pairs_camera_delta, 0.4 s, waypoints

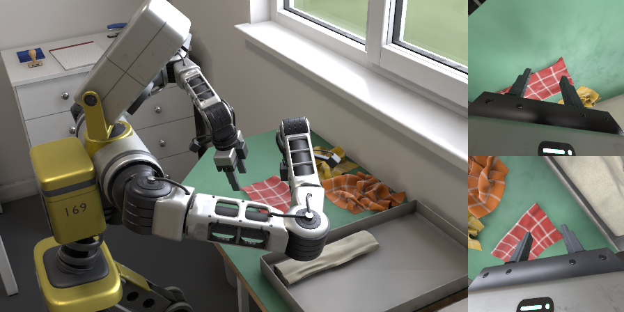R 169 112 1363, 15 81 57, -10 59 -80, 57. L 14 59 1492, 27 75 60, 25 -66 71, 58. Base. Camera 875, -5 -86 -50

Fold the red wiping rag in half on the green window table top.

R: position x=+22 y=-20 z=+55 rotation rx=-3.0 ry=-10.7 rz=-2.9 grip=+6 | L: position x=+19 y=+22 z=-23 rotation rx=-5.0 ry=-12.6 rz=-5.7 grip=+4 | base forward=+0 left=+0 turn_left=+0.0
